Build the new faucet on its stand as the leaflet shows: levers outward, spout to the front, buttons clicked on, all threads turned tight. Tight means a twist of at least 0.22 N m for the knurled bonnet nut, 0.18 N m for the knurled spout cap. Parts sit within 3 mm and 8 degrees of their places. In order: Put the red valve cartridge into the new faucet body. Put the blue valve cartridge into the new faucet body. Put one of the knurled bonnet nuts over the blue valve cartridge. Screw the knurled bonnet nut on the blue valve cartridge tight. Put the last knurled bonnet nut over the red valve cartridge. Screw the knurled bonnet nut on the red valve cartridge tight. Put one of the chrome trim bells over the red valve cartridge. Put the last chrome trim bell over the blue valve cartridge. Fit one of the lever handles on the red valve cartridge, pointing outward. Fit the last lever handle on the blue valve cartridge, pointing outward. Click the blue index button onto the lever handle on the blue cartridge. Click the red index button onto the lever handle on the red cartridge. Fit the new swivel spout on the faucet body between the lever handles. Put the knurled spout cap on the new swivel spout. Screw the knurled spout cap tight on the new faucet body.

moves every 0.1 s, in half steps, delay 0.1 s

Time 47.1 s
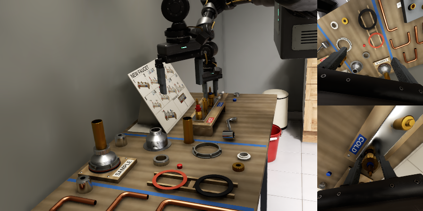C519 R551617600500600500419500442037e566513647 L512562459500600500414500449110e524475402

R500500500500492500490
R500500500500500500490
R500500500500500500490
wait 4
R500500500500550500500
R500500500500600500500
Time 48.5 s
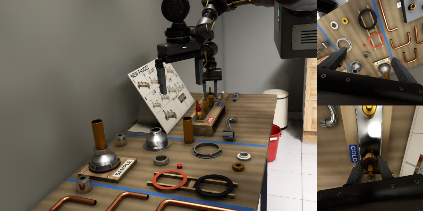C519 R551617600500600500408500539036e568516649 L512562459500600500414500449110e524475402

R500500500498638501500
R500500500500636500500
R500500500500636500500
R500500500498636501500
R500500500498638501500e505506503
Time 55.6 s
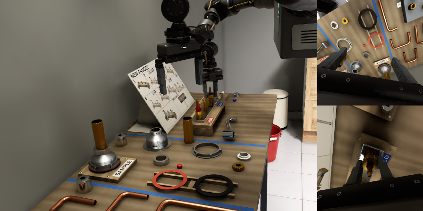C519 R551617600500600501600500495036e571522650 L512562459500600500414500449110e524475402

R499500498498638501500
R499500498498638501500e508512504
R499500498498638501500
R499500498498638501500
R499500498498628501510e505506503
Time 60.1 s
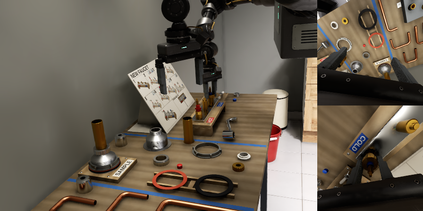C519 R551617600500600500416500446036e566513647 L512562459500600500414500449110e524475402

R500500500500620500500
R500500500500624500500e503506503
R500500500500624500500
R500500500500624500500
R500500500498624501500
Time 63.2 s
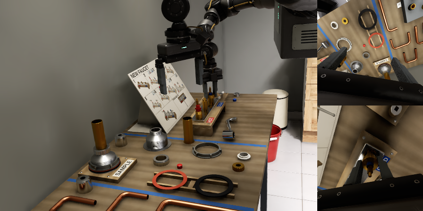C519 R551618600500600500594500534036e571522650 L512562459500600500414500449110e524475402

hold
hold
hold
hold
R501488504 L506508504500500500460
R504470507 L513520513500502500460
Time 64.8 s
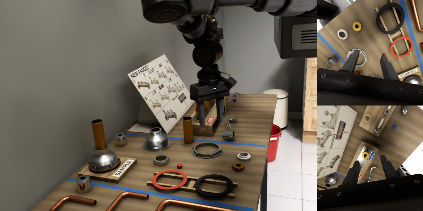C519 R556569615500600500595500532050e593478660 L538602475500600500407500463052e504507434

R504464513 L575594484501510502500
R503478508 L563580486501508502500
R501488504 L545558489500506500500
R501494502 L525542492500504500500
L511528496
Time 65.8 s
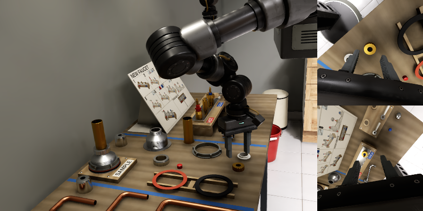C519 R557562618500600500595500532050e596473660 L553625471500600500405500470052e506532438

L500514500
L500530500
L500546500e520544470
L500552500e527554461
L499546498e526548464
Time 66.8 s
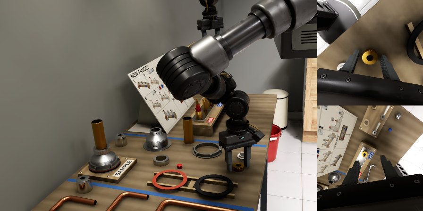C519 R557562618500600500595500532050e596473660 L553637472500600500405500470052e512544430

hold
L500500500500500500460
L500500500500500500460
L500500500500500500460
L500500500500500500460
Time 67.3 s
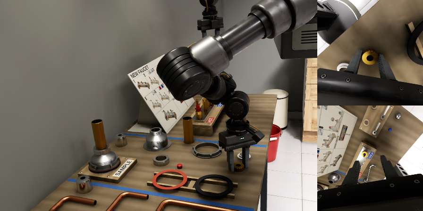C519 R557562618500600500595500532050e596473660 L553637472500600500405500470037e512544430

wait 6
L500480500
L502458499
L500434500
L500426500
L500436500
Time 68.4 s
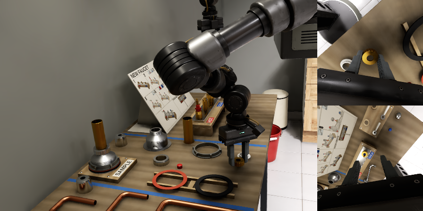C519 R557562618500600500595500532050e596473660 L553631471500600500405500470037e510540433

L502454499
L502472499
L500484500
L500492500
hold
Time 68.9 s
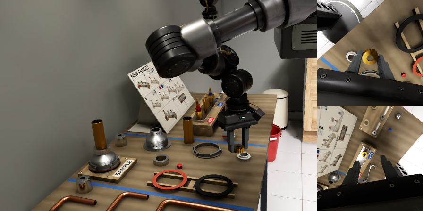C519 R557562618500600500595500532050e596473660 L553620471500600500405500470037e506531438

hold
hold
B501500496
B504500484
B509500466
R501502504 L499500503 B513499449
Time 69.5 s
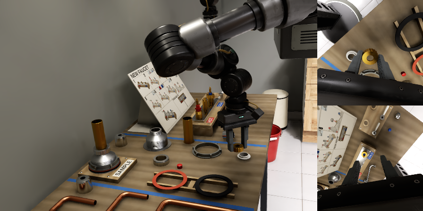C519 R559561620500600500595500530050e601473662 L551620473499600500404500472037e501531444

B515499437
L499500507 B517499432
R504500503 B517499433
B516499438
R501498497 B512499450
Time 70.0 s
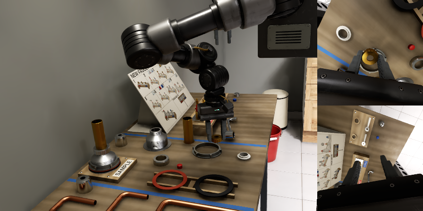C519 R579562637500600500600500507050e630473668 L537620497500600500400500495037e482531479

B509500465
B504500483
R499498496 L499500496
R496498495
L501498494
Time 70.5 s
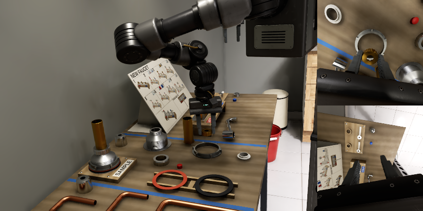C519 R587562642500600500600500499050e638473669 L533620506500600500400500504037e478531489

hold
hold
L500500503
hold
hold
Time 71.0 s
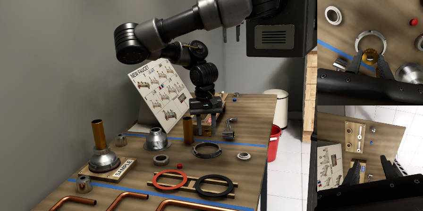C519 R586562642500600500600500499050e637473668 L533620505500600500400500504037e478531489

L501482507e497466532
L502466522e501412586
L499452557500502500500e510386611
L497450594
L496446622499504498500
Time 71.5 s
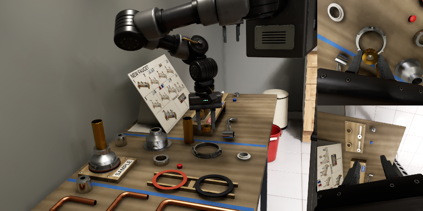C519 R586562641500600500600500499050e637473668 L533615509499600500400499504037e478519502

L496444632
L495444631502504499500
L497448629502504499500
L497456616500504500500
L498470595500504500500
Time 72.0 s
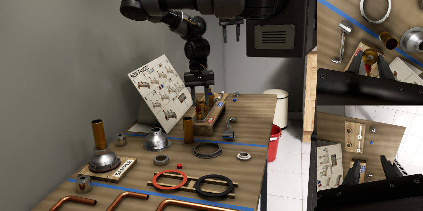C519 R586562642500600500600500499050e637473668 L532601542500600500400500507037e486498521

L498494560
L498514527
L498522504e503514508
L499518498
hold
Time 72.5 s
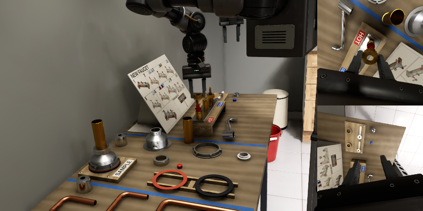C519 R586562642500600500600500499050e637473668 L532601552500600500400500509037e489499525

hold
hold
hold
L499500498
hold
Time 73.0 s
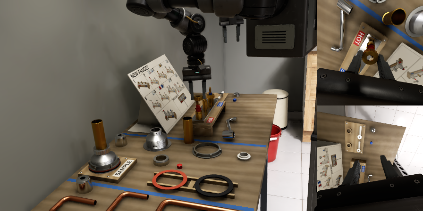C519 R586562642500600500600500499050e637473668 L532602553500600500400500509037e489499525

hold
L499500498
hold
hold
hold
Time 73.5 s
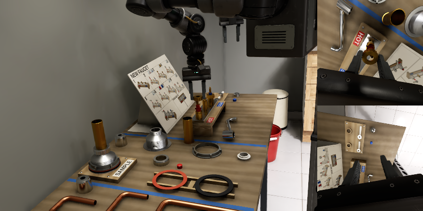C519 R586562642500600500600500499050e637473668 L532602552500600500400500509037e489499525

L499514498
L499528498
L500542500
L498548501
L500546500
L500540500
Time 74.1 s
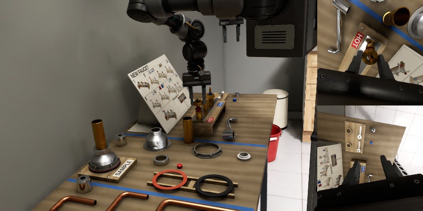C519 R586562642500600500600500499050e637473668 L531610552500600500400500509037e488507525

L502530499
L500524500
hold
hold
L499510498
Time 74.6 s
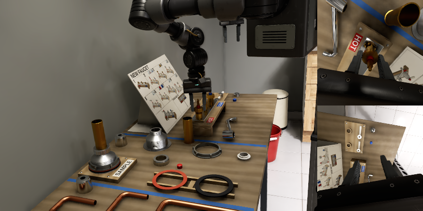C519 R586562642500600500600500499050e637473669 L531615552500600500400500509037e489511526

hold
hold
L499502498
L499500498500500500510
L499498498500500500507
hold
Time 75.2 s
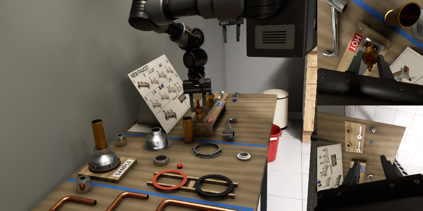C519 R586562642500600500600500499050e637473668 L531615552500600500400500509045e488511525

hold
L502498499500502500500
L503492500500512500500
L501484502500522500500e502476506
L500476500500532500500
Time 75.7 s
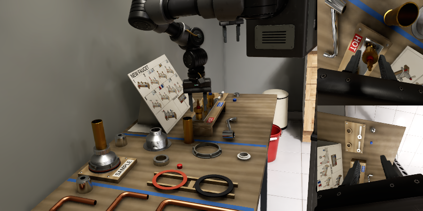C519 R586562642500600500600500499050e637473668 L531614552500600500401500513044e489511525

L500474500500536500500
L502478499500532500500
L500482500500524500500
L499488498500516500500
L500494500500510500500
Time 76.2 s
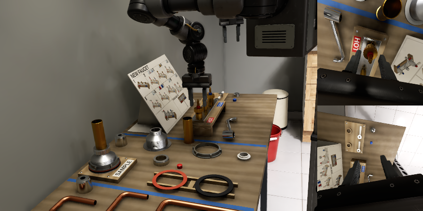C519 R586562642500600500600500499050e637473669 L531609552500600500407500537044e489504526

L500498500
hold
hold
L500500500500500500460
L502500499500500500460
L502500499500500500460
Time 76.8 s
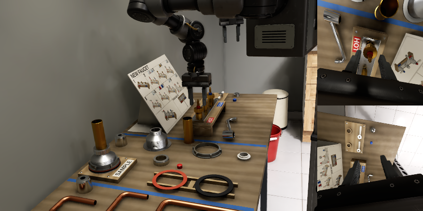C519 R586562642500600500600500499050e637473669 L531609552500600500408500540042e489504526

L502500499500500500460
L500500500500500500473
hold
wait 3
L500506500
L500512500
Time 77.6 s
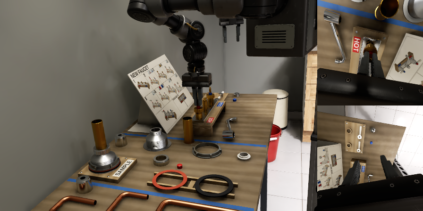C519 R586562642500600500600500499050e637473669 L532609552500600500408500540007e489504526

L500518500
L500524500
L499528498
L499528498
L499528498
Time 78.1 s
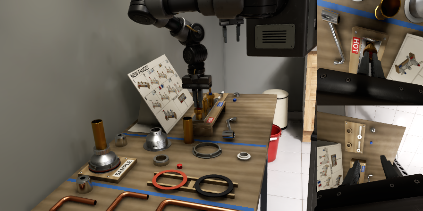C519 R586562642500600500600500499050e637473669 L531611552500600500408500540007e489506526

L499532498
L499532498
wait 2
L499514498
L499502498
L499500498
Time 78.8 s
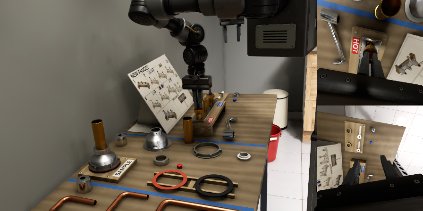C519 R587562641500600500600500499050e637473669 L532612552500600501408500540007e489507526

L499500498500500500540
hold
hold
L500500500
hold
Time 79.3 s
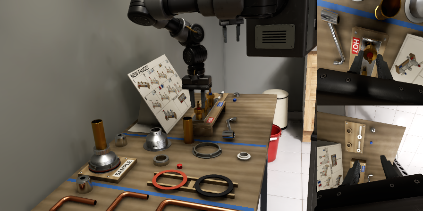C519 R586562642500600500600500499050e637473669 L531612552500600501408500540046e489507526

hold
L502500499500498500500
L502504499500486500500
L502510499500470500500e500506503
L500516500500450500500
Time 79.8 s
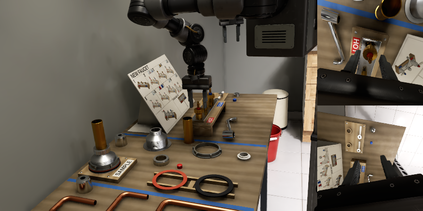C519 R586562642500600500600500499050e637473669 L532612552500600500406500535047e489507526

L500518500500438500500
L500518500500442500500
L500514500500456500460
L500508500500474500460
L499502498500488500460
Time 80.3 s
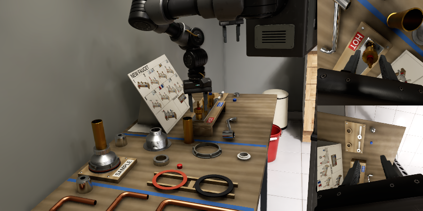C519 R586562642500600500600500499050e637473669 L532616552500600500400500494037e489512525

L500500500500498500490
L500502500500500500490
L500504500500502500490
hold
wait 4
L500506500500548500500e501494504
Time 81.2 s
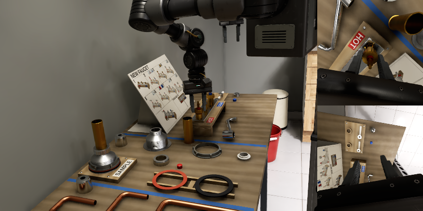C519 R586562642500600500600500499050e637473669 L532616552500600500400500491036e489512525

L500506500500598500500
L500506500500630500500e507482512
L500506500500636500500
L500506500500636500500
Re502500499 L500506500500634500500e501504502
